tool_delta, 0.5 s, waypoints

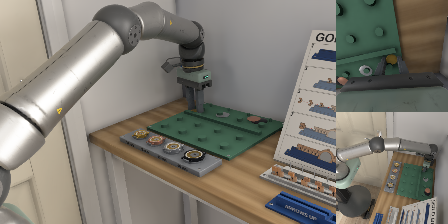R 51 391 1054, 0 100 0, -57 0 82, 32. Camera 404, -3 35 94, 100 9 0

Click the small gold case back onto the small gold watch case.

R520495468500500500497
